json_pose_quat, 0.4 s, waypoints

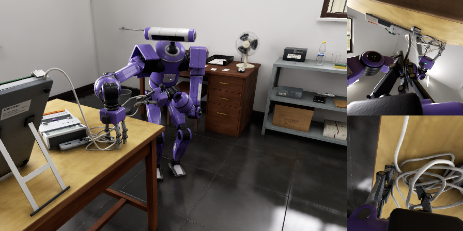R 734 -444 787, 1 0 -100, -62 -79 0, 60. L 485 -288 874, 31 -95 -5, 79 29 -53, 0. Camera 1815 -474 1376, -88 26 -40, 28 96 1
{"right": {"position": [0.734, -0.444, 0.787], "rotation": [0.001, -0.945, 0.326, -0.003], "gripper": 0.060}, "left": {"position": [0.485, -0.288, 0.874], "rotation": [0.424, 0.245, 0.683, -0.542], "gripper": 0.000}}

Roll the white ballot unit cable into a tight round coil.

{"right": {"position": [0.732, -0.447, 0.787], "gripper": 0.016}, "left": {"position": [0.485, -0.287, 0.874]}}
